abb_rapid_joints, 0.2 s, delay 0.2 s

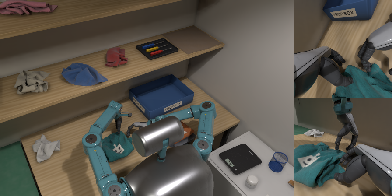R joints 107 54 -113 119 44 -21 91, 519 -82 39, -6 61 -79, 96 26 13, 38, tips 15 20 124, 21 73 125, 4 74 125. L joints 106 0 -90 57 83 -76 32, 602 -34 58, -30 14 -94, -85 41 33, 51, tips 15 -14 125, 21 -80 126, 4 -80 125. Torso joints 199. Base. Camera -443 471 1311, 63 -43 -65, -53 -85 4
T_ROB_R: MoveAbsJ [107.4,53.7,-112.5,119.0,44.5,-20.9,90.7], vmax, fine, tool0;
T_ROB_R: g_MoveTo 38.4;
T_ROB_R: Set_thumb [15.3,20.2,124.0];
T_ROB_R: Set_index [21.1,73.4,125.3];
T_ROB_R: Set_middle [4.0,73.9,125.2];
T_ROB_L: MoveAbsJ [105.6,0.3,-89.8,57.3,82.6,-76.5,32.3], vmax, fine, tool0;
T_ROB_L: g_MoveTo 51.4;
T_ROB_L: Set_thumb [15.2,-13.6,124.6];
T_ROB_L: Set_index [20.8,-80.0,125.7];
T_ROB_L: Set_middle [4.1,-79.8,125.3];
Set_torso [198.9];
Set_base [0.0,0.0,0.0];

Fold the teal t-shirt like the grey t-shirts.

T_ROB_R: MoveAbsJ [105.7,53.2,-111.6,118.9,42.5,-21.4,91.1], vmax, fine, tool0;
T_ROB_R: g_MoveTo 38.8;
T_ROB_R: Set_thumb [15.5,19.8,124.0];
T_ROB_R: Set_index [21.1,73.6,125.3];
T_ROB_R: Set_middle [4.0,73.9,125.0];
T_ROB_L: MoveAbsJ [105.2,0.9,-90.1,59.0,81.7,-75.8,33.5], vmax, fine, tool0;
T_ROB_L: Set_thumb [15.3,-13.7,124.6];
T_ROB_L: Set_index [20.9,-80.9,125.4];
